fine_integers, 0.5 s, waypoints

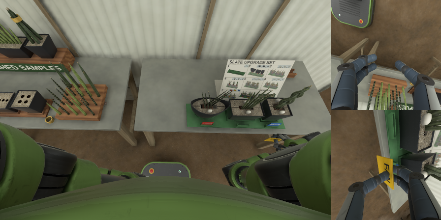R 297 -620 135, 56 -8 -83, 83 -6 56, 0, tips 0 -1 138, 12 13 147, -12 13 147. L 147 502 216, 15 1 -99, -17 99 -2, 40, tips 0 29 146, 12 -28 146, -12 -28 147. Base. Camera 92 0 941, 43 1 -90, 2 -100 0
29685,-62008,13536,19389,17837,5131,0,0,-109,13755,1152,1317,14704,-1152,1303,14682,14722,50163,21563,-2575,29762,-83,4022,0,2927,14552,1151,-2809,14643,-1151,-2801,14684,0,0,0

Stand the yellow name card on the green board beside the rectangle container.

40169,-52820,11173,18947,18662,5704,55,0,103,13647,1152,1096,14641,-1152,1032,14586,14761,50158,21561,-2577,29761,-93,4024,0,2845,14559,1151,-2900,14636,-1151,-2889,14670,12,-25,0
